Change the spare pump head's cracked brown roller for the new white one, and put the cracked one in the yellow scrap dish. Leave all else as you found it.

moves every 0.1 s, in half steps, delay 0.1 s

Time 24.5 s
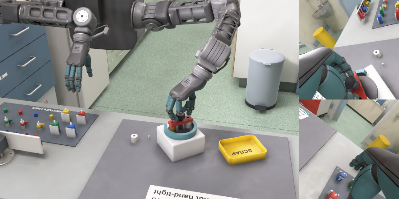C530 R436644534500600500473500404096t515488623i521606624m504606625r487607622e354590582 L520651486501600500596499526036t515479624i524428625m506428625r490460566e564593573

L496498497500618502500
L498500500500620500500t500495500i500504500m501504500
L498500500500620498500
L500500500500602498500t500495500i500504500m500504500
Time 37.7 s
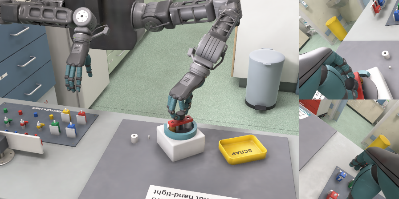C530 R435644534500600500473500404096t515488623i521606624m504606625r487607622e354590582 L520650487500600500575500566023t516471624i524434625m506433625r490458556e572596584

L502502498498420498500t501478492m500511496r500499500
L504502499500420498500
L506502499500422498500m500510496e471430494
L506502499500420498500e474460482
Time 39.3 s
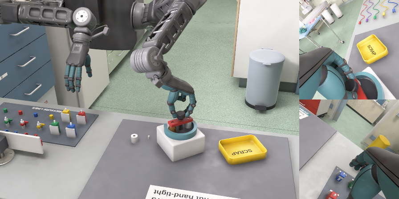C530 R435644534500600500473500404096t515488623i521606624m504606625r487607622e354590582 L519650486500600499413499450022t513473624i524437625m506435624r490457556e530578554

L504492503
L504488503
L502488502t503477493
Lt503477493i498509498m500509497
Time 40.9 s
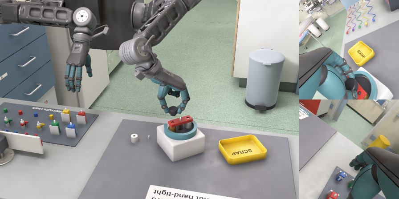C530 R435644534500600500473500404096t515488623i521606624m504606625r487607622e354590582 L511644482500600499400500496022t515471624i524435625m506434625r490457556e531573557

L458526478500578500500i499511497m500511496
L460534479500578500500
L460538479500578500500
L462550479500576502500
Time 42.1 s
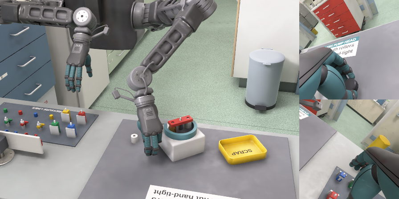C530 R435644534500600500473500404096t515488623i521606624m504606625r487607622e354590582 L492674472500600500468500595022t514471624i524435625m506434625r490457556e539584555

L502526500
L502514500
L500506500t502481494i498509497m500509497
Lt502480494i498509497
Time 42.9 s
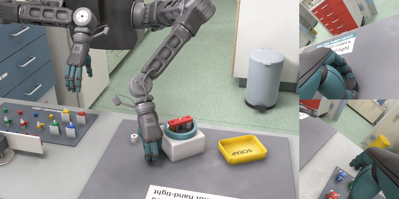C530 R436644534500600500473500404096t515488623i521606624m504606625r487607622e354590582 L492679471500600499468501595022t514471624i524435625m506434625r490457556e538586554

L500498500t501492498i499504499m500504499
Lt500501500i499499500m500499500
Lt500503500i499497500m500497500
Lt500505500i500495500m500495500
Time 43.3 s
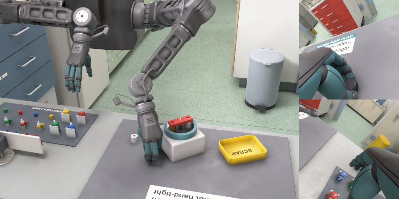C530 R435644534500600500473500404096t515488623i521606624m504606625r487607622e354590582 L492679471500600500468500595026t514473624i523433625m506432625r490457556e538586554

Lt500507500i500493500m500494500r500502504
Lt501505500i500496500m500496500r500501505
Li500498500r500501505
Lr500501505
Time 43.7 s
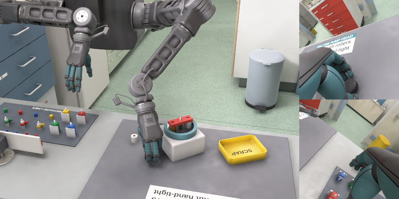C530 R435644534500600500473500404096t515488623i521606624m504606625r487607622e354590582 L492679471500600500468500595037t515479624i523428625m506427625r490458560e538586554

Lr500501505
L500496500r500501504
L500486502
L500472502i500499500
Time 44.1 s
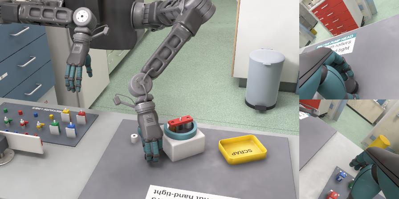C530 R435644534500600500473500404096t515488623i521606624m504606625r487607622e354590582 L492678471500600500468500595037t515479624i524428625m506427625r490459565e538585554

L502456500
L504440501
L517426510500498500500
L534418519500496500500
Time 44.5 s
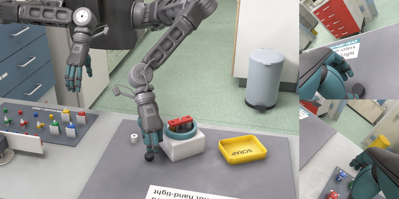C530 R435644534500600500473500404096t515488623i521606624m504606625r487607622e354590582 L493669472500600499468501595038t515479624i524427625m506427625r490459566e540582557

L555420529500494500500
L570426537500494500500
L573440542502492500500
L573454540502492500500
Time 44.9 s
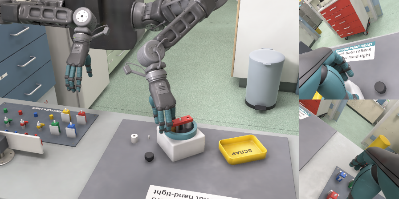C530 R435644534500600500473500404096t515488623i521606624m504606625r487607622e354590582 L504653478500600499464501593038t515479624i524427625m506427625r490459566e551578567

L562468534500494500500
L551476527500494498500
L538486521
L526490514
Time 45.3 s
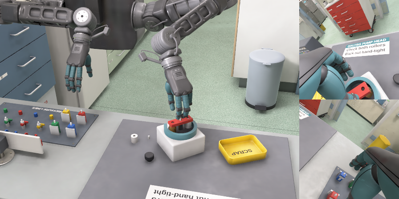C530 R435644534500600500473500404096t515488623i521606624m504606625r487607622e354590582 L516646485500600499460501592038t515479624i524427625m506427625r490459566e563582578

L513496508
hold
hold
hold
L500512500500498500500
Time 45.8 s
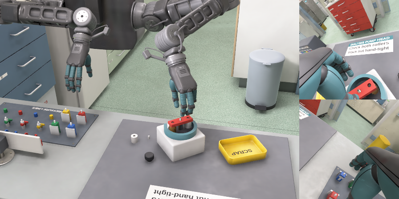C530 R435644534500600500473500404096t515488623i521606624m504606625r487607622e354590582 L519645486501600499460501592038t515479624i524427625m506427625r490459566e566584581

L500526500
L498538500
L498540500
L498534500
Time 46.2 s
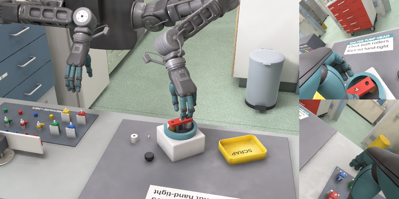C530 R435644534500600500473500404096t515488623i521606624m504606625r487607622e354590582 L519651486501600499459501591038t515479624i524427625m506427625r490459566e565585579

L500522500t500495500i500504500m500505500
L500512498
Li500504500m500505500
L500502500t500496500i500504500m500505500
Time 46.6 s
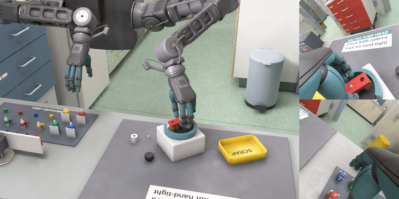C530 R435644534500600500473500404096t515488623i521606624m504606625r487607622e354590582 L519655486501600499459501591032t515476624i524429625m506430625r490459566e565585578

Lt500497500i500504500m500505500
Lt500497500i500504500m500505500
Lt500501500i500504500m501500500
Li500504500m500499500
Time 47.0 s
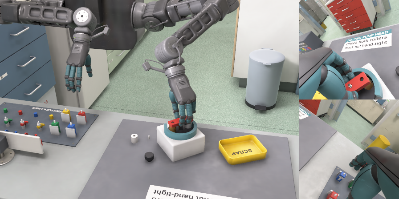C530 R435644534500600500473500404096t515488623i521606624m504606625r487607622e354590582 L519655486501600499459501591024t515473624i524434625m506435626r490459566e565585578

Lt500497499i500501500m500502499
L500498500t501490498i499503499m500506498r500500499
L500488500t501484496i499506498m500509497r500500497
L500474500t501483496i499508498m500509497
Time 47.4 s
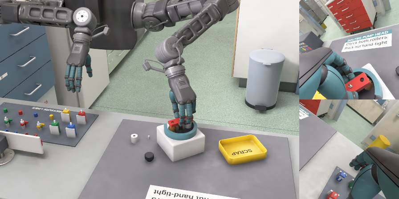C530 R435644534500600500473500404096t515488623i521606624m504606625r487607622e354590582 L519655486501600499459501591023t515473624i523435625m506435625r490459565e565585579

L500464500i499508498m499509497r500500497
L500460500r500500497
L500466498t501483495
L503474490t501492498i500504499m500504499r500499497
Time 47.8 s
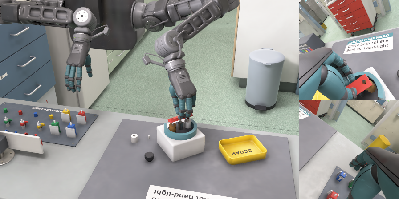C530 R435644534500600500473500404096t515488623i521606624m504606625r487607622e354590582 L519648486500600499459501591001t516459621i523442624m506443623r490459561e565584580

L512492473m500503500r500499497
L520508454t499509505i501499502m501499503r500501506
L531526433t499508504m501499503
L537542418t499505503i501500501m500501502
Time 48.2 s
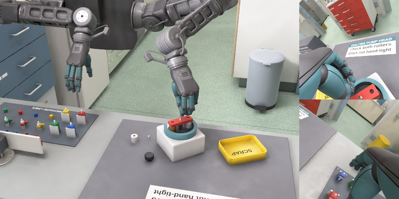C530 R435644534500600500473500404096t515488623i521606624m504606625r487607622e354590582 L522647479501600500459501591000t516459622i523443624m506445624r490460562e562582576

L542556411t499498501i500504501m500504501
L540566412i500504500m500505500
L537574420t500496500i500505500
L531580432t500496499i500503499m500503499
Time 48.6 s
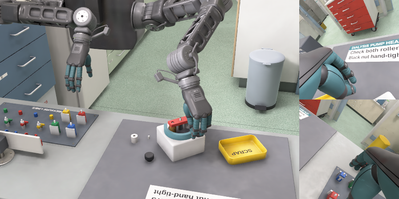C530 R435644534500600500473500404096t515488623i521606624m504606625r487607622e354590582 L530659462500600500459500591000t515460624i524446626m507448626r490460566e553586564

L523576451t501490496i499505498m499505497r500499498
L514570468t502484494i498508497m499508496r500500497
L508558483t501487495i498506498m499507497
L505548493t500497499i500501500m500502499r500500497
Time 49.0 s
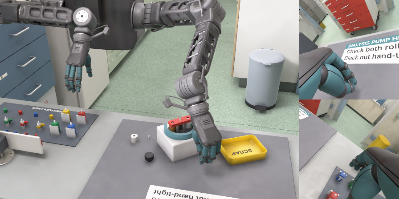C530 R435644534500600500473500404096t515488623i521606624m504606625r487607622e354590582 L533672453500600500459500591000t515457623i523449625m506450625r490459564e547591558

L502534498t500498500r500500497
L500526500m500502499
L500514500r500499498
hold
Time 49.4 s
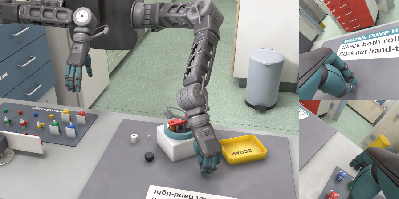C530 R435644534500600500473500404096t515488623i521606624m504606625r487607622e354590582 L534680452500600500459501591000t515458624i524448625m506449625r490460561e546595555

hold
L500486500m500502499
L500472502t500503500i500496501m500496500r500500502
L497452504t500514501i501487501m500485501r500501504
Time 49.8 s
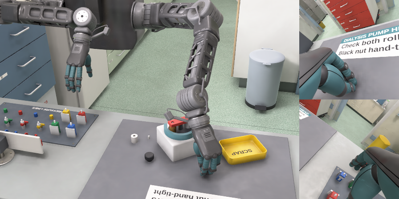C530 R435644534500600500473500404096t515488623i521606624m504606625r487607622e354590582 L534679452501600499459501591000t515458624i524448625m506449625r490459560e546594556

L497440508t500521500i500480500m501481500r500501505
L489424523t500519500i500482500m500482500r500501505e518460529
L483418540
L474416557
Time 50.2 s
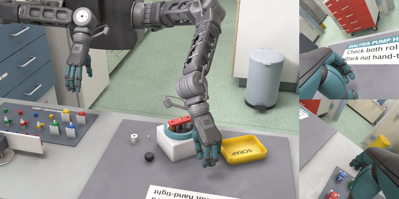C530 R435644534500600500473500404096t515488623i521606624m504606625r487607622e354590582 L533666455500600499459501591033t515477625i524429626m507430625r490460566e550586562

L471424569
L466432576m500499500
L463440578
L466452574
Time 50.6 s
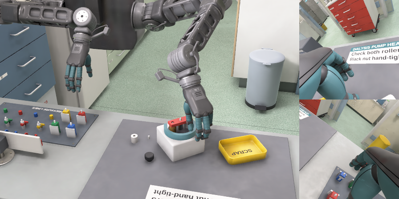C530 R435644534500600500473500404096t515488623i521606624m504606625r487607622e354590582 L526651469501600499459501591038t515480624i524427626m506427625r490460566e558581573

L469462567
L474474557
L478482547
L486494532
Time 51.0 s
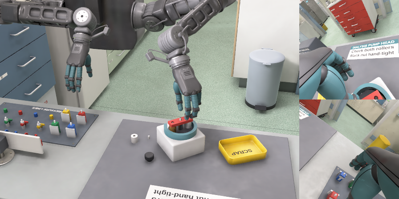C530 R435644534500600500473500404096t515488623i521606624m504606625r487607622e354590582 L521644481501600499459501591038t515480624i524427626m506427625r490460566e562580579

L491502521
hold
hold
hold
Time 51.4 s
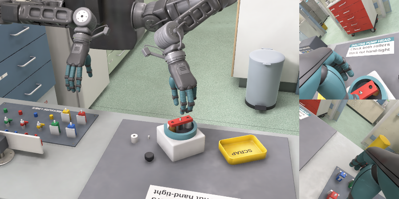C530 R435644534500600500473500404096t515488623i521606624m504606625r487607622e354590582 L519643486501600499459501591038t515480624i524427626m506427625r490460566e564580581

L500510500
L498522500
L498536502
L498540500
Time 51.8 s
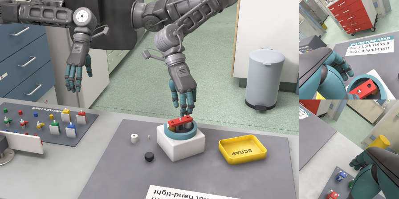C530 R435644534500600500473500404096t515488623i521606624m504606625r487607622e354590582 L519646486501600499459501591038t515480624i524427626m506427625r490460566e564581581

L500540500
L500536500
L500526500
L500516500t500494500i500507500m500505500
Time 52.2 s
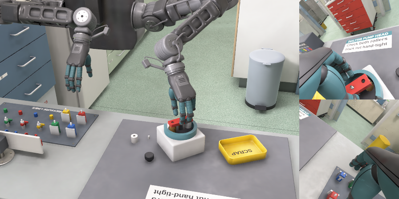C530 R435644534500600500473500404096t515488623i521606624m504606625r487607622e354590582 L518654486501600499459501591038t515480624i524427626m506427625r490460566e564582579

L500508500
Li500507500m500505500
L500502500t500495500i500507500m500505500
Lt500496500i500507500m500505500
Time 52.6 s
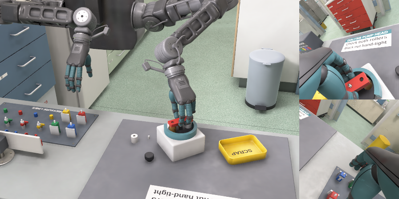C530 R435644534500600500473500404096t515488623i521606624m504606625r487607622e354590582 L518655486501600499459501591026t515474624i524434626m506432625r490460566e564583578

Lt500496500i500502499m500505500
Lt500501500m500503500
Lt500493498i499507498m500503499r500500499
L500496500t501486496i498511497m499505497r500500497
L500492500t501481494i498513497m499508496
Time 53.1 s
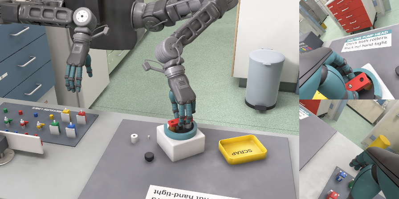C530 R435644534500600500473500404096t515488623i521606624m504606625r487607622e354590582 L518655486501600499459501591023t515473625i524436626m507435626r490460566e564583578

L500486502r500500497
L500482502r500500497
L500480500
L500480500t502483495r500500497
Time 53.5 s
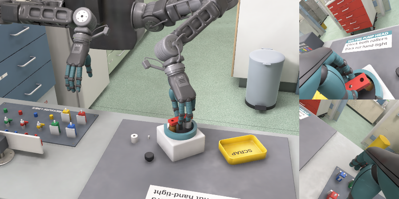C530 R435644534500600500473500404096t515488623i521606624m504606625r487607622e354590582 L518653486501600499459501591021t515472624i524436626m506435625r490460563e564583579

L500480500
L500482500r500499497
L500488500
hold
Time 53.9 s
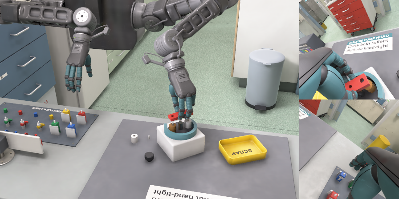C530 R435644534500600500473500404096t515488623i521606624m504606625r487607622e354590582 L518649486501600499459501591021t514472624i524437626m506436625r490459559e564582580

Lr500499498
L500500500
L500498498
L506494489r500499499
L511490477
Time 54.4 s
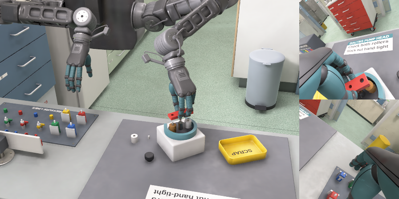C530 R435644534500600500473500404096t515488623i521606624m504606625r487607622e354590582 L519648486500600499459501591021t514472624i524437626m506436625r490458557e564581580

L520496454
L529506431
L538524414
L540536409
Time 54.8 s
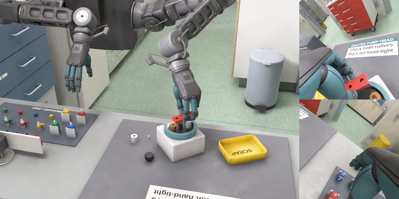C530 R435644534500600500473500404096t515488623i521606624m504606625r487607622e354590582 L523649475500600500459500591021t514472624i524437626m506436625r490457556e558580573

L540552412
L537564418
L531578433
L523582451
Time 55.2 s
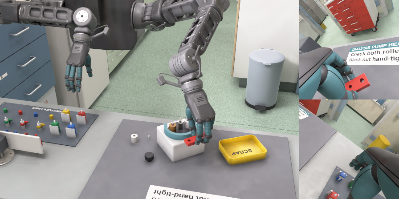C530 R435644534500600500473500404096t515488623i521606624m504606625r487607622e354590582 L531660458500600500459500591021t514472624i524437626m506436625r490457556e550586562

L514578470
L508566483
L505554493t504482495
L503542496
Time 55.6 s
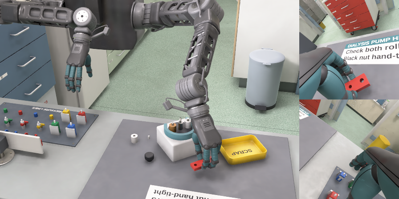C530 R435644534500600500473500404096t515488623i521606624m504606625r487607622e354590582 L534675452500600500459500591021t514472624i524437626m506436625r490457556e546592556

L500532500
L500524500
L500512500
hold
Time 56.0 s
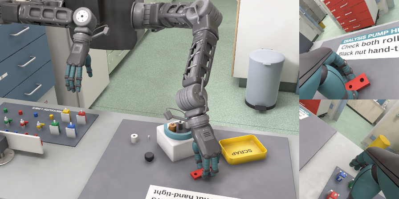C530 R435644534500600500473500404096t515488623i521606624m504606625r487607622e354590582 L534681452500600500459501591021t516472624i524437626m506436625r490457556e545594555

hold
hold
Lt501486496i498509497m500505498
L500498500t500495499i499503499m500502499
Lt500501500i500499500m500499500
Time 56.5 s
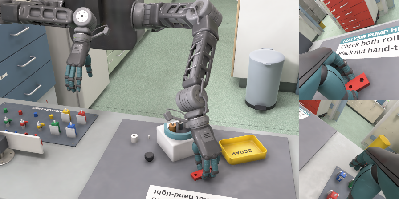C530 R435644534500600500473500404096t515488623i521606624m504606625r487607622e354590582 L534681452500600499459501591021t515472624i524437626m506436625r490457556e545594555

L500496500t500503500i500497500m500497500
L500486500t501505500i500495500m500495500
L500472500t500501500m500498500r500501502
L498454502t500498500i500498500m500501500r500502504
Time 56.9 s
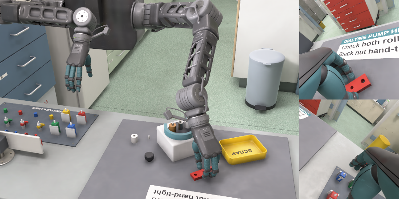C530 R435644534500600500473500404096t515488623i521606624m504606625r487607622e354590582 L534679452500600499459501591029t515476624i524433626m506432625r490457556e545594555

L497438506i500501499m500502500r500501505
L490424517500498500500r500501506
L480416532500494500500r500501506
L467420550500490500500
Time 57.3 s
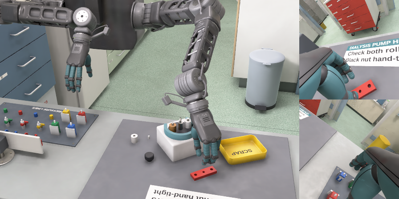C530 R435644534500600500473500404096t515488623i521606624m504606625r487607622e354590582 L532666454500600499458501591026t515474624i524433625m506433625r490459562e547589559

L457432563502488500500
L452448572502486500500
L449460578502486500500
L452474574500486500500r500500501
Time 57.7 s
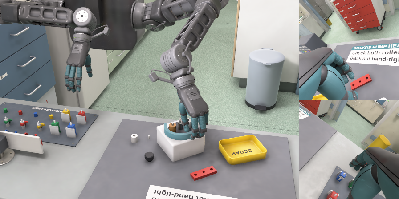C530 R435644534500600500473500404096t515488623i521606624m504606625r487607622e354590582 L522652469500600499449501586026t515474624i524433625m506433625r490460565e553578569

L457484567500486500500
L462492556502488500500
L470494544502492500500
L480498532502494500500
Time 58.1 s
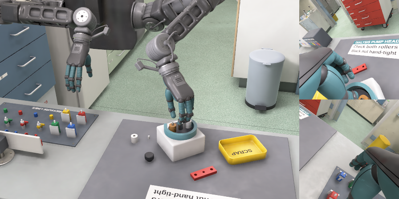C530 R435644534500600500473500404096t515488623i521606624m504606625r487607622e354590582 L515649480500600499443501582026t515474624i524433625m506434625r490460566e554575572

L487500520
L492500511
hold
hold
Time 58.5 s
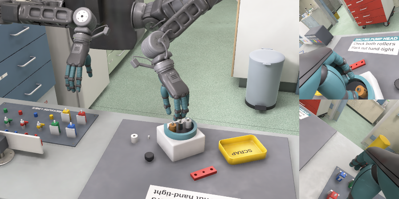C530 R435644534500600500473500404096t515488623i521606624m504606625r487607622e354590582 L513649484500600499441501581026t515474624i524433625m506434625r490460566e554574573

L500500498500498500500
hold
L500500500500500500500
L500504500
L500514500
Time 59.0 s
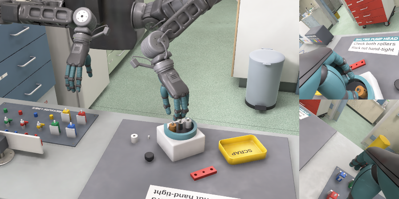C530 R435644534500600500473500404096t515488623i521606624m504606625r487607622e354590582 L513649484500600499441501581026t515474624i524433625m506434625r490460566e553574573

L500528500
L500538500
L500540500
L500534500
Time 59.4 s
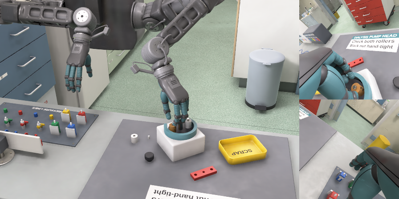C530 R435644534500600500473500404096t515488623i521606624m504606625r487607622e354590582 L513656484500600500441500581026t515474624i524433625m506434625r490460566e553576571

L498522500t500495500i500504500m500504500
L496512497
L494506497t500495500i500504500m500504500
Lt500495500i500504500m500504500
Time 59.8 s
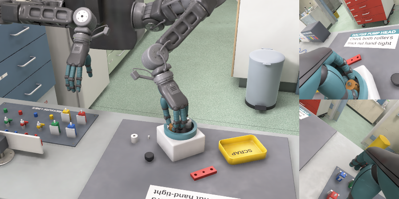C530 R435644534500600500473500404096t515488623i521606624m504606625r487607622e354590582 L512659483500600499441501581019t515470625i524436625m506437625r490460566e552576570

Lt499500500i500504500m500499500
Lt500501500i500504500
Lt500497499i499500500m500501499
L500498500t501491498i499501499m500505499r500500499
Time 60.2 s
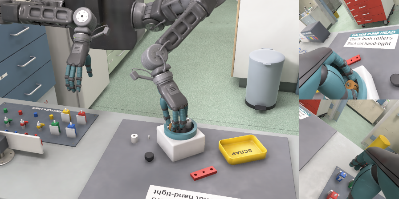C530 R435644534500600500473500404096t515488623i521606624m504606625r487607622e354590582 L512659483500600499441501581018t515470625i524439625m506436625r490460566e552576569

L500488500t502485496i499503498m500507498r500500497
L500476500t502484495i499507498m500508497
L500466500r500500497
L500460500t500486496r500500497
